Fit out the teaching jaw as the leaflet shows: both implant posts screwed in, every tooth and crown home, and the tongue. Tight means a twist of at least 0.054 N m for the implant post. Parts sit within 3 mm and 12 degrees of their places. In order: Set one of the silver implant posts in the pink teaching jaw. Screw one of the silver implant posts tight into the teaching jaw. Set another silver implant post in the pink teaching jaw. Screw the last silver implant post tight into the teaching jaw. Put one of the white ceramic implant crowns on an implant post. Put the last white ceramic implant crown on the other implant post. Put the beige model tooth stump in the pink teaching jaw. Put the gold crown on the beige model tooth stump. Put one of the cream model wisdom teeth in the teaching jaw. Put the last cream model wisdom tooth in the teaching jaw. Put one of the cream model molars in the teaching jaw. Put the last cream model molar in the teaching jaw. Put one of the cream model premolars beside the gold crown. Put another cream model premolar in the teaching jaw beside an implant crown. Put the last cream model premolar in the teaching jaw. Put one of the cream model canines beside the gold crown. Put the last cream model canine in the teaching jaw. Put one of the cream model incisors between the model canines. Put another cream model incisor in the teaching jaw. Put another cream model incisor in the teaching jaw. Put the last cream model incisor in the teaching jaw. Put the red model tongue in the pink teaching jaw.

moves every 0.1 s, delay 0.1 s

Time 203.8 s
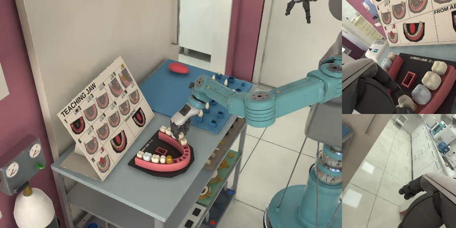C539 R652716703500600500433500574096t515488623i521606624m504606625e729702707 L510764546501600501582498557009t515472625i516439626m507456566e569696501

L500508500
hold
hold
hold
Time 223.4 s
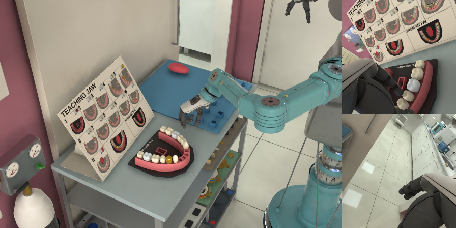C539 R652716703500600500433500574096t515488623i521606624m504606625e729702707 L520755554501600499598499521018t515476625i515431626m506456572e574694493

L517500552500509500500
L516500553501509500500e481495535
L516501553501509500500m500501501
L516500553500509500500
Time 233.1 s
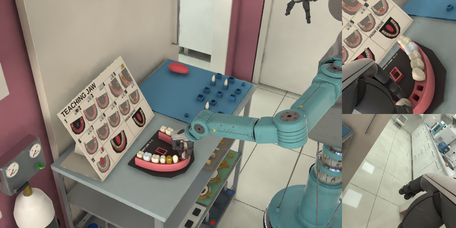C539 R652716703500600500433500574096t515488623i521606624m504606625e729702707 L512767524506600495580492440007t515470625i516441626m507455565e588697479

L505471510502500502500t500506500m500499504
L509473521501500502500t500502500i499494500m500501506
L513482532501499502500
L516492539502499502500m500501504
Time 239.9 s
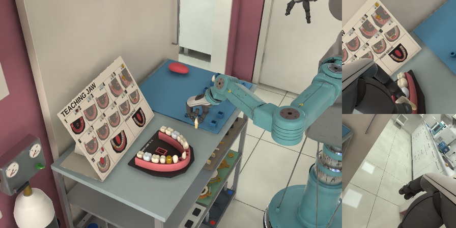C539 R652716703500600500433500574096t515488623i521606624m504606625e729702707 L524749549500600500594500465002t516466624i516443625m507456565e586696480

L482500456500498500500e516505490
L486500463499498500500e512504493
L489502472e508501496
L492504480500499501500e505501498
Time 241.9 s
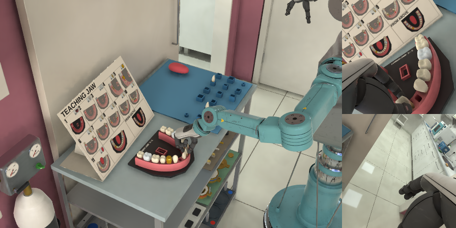C539 R652716703500600500433500574096t515488623i521606624m504606625e729702707 L515766527503600501596497474002t516466624i516443625m507456565e591698476

L500506500
hold
hold
hold
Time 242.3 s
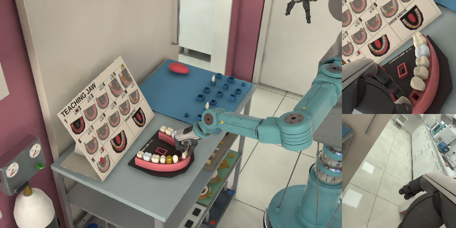C539 R652716703500600500433500574096t515488623i521606624m504606625e729702707 L515768528503600501596497474002t516466624i516443625m507456565e591698477

L500502500t500497499i501503499
Lt500499500i500499500
Lt500501500
Lt500502500i499498500
L500501500t500502500i499498500
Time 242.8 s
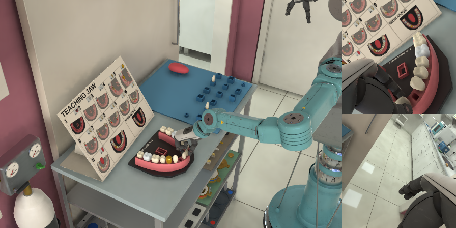C539 R652716703500600500433500574096t515488623i521606624m504606625e729702707 L515768528503600501596497474004t516468625i516442625m507456565e591698477

L500497500t500503500i499497500
L500486500t500508500i499490500m500500502
L500476501500500501500t500506500m500499504
L503471510500501501500i500493500m500500504
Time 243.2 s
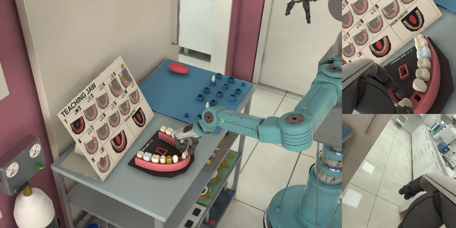C539 R652716703500600500433500574096t515488623i521606624m504606625e729702707 L515765528503600501596497474013t515473625i515435625m507456566e591698476

L506472522m499500504
L508481534500502501500
L510491542500502501500m500500502
L512498547500503501500m500500502
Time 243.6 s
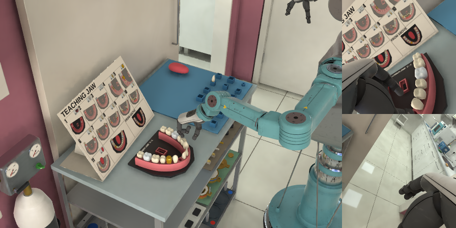C539 R652716703500600500433500574096t515488623i521606624m504606625e729702707 L517755538501600501596499472017t515476624i515431625m506456571e590697477

L513500551500503500500m500500502
L514500554500503500500m500500502
L514500555500503500500e471494527
L514500554500503500500m500500501e471492532
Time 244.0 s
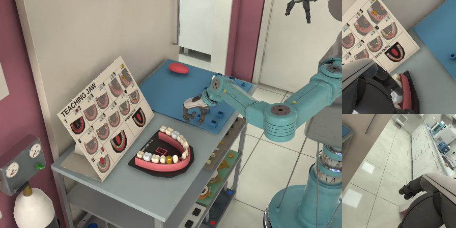C539 R652716703500600500433500574096t515488623i521606624m504606625e729702707 L524755560501600501595499468017t515476625i515431625m506456573e581696485

L514499554500503500500
L514501554500503500500
L514500555500503500500
L514500554500503500500
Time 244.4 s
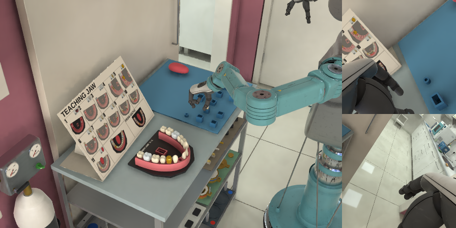C539 R652716703500600500433500574096t515488623i521606624m504606625e729702707 L530755582501600500593499464017t515476625i515431625m506456574e570694500

L514500554500503500500e480496547
L514500554500503500500e483495550
L514500555500503500500e487497549
L514500555501503500500e491500550
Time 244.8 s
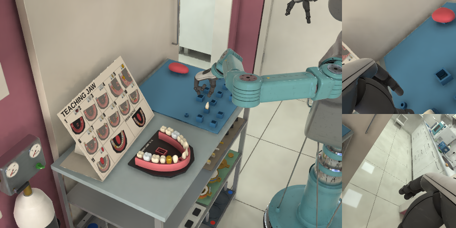C539 R652716703500600500433500574096t515488623i521606624m504606625e729702707 L537755605501600500592499460017t515476625i515431625m506456574e561692520

L514500554501503501500e494500551
L514500554500503501500e498501552
L514500554500503500500e502502552
L514499554500503500500e506502551
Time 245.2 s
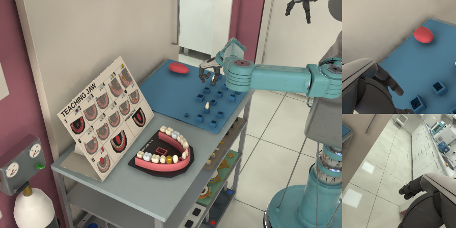C539 R652716703500600500433500574096t515488623i521606624m504606625e729702707 L543755628501600500590499456017t515476625i515431625m506456574e559693542

L514502552500503500500e509504550
L513507550501503501500e512507548
L511514545501503501500e514510543
L508520530
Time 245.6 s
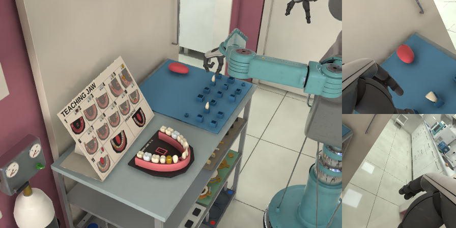C539 R652716703500600500433500574096t515488623i521606624m504606625e729702707 L549757650501600500588499452017t515476625i515431625m506456574e563694563

L504521515
L501515505
L500506501
hold
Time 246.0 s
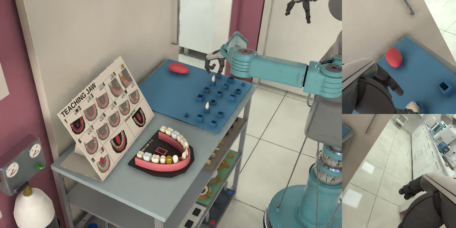C539 R652716703500600500433500574096t515488623i521606624m504606625e729702707 L551764656500600500588500452017t515476625i515431625m506456574e567699572

L500500500500501500500
hold
hold
L499507499t500497500i500503500
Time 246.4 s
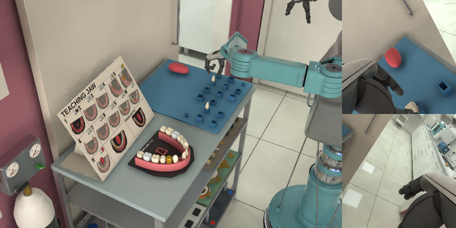C539 R652716703500600500433500574096t515488623i521606624m504606625e729702707 L551764656500600500587500451017t515476625i515431625m506456574e567699572

L500513499500499500500t500495500i500505500
L500517499t500495500i500505500
L500515500t500495500i500505500
L500511500t500496500i500505500
